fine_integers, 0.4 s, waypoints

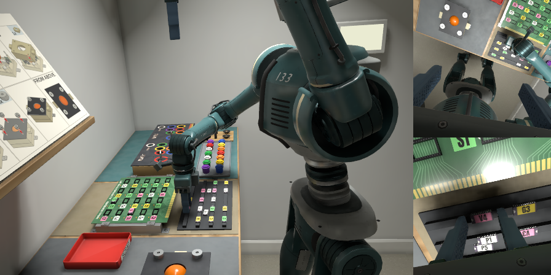R 368 -177 894, 0 0 -100, -14 -99 0, 43. L 353 0 1438, 0 0 -100, 0 -100 0, 110. Base. Camera 339 830 1482, -5 -94 -34, -100 7 -7
36826,-17685,89435,31323,-2234,17,4253,35276,-16,143817,31406,6,12,11000,0,0,0

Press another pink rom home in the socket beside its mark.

36783,-17662,88905,31333,-2212,18,4253,35278,-14,143814,31406,4,12,11000,3,-3,0
